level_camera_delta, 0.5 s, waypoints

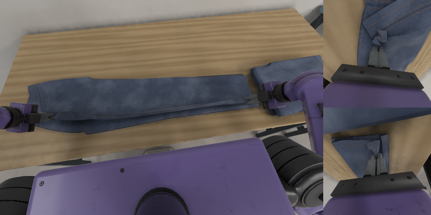R 380 513 264, -24 93 27, 14 31 -94, 7. L -464 511 186, 5 93 35, 12 -36 93, 4. Base. Head -9 66. Camera 1346, 0 91 41, 100 0 0

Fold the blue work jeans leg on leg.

R501499500500500500504 L499501499499500500515 B500500500
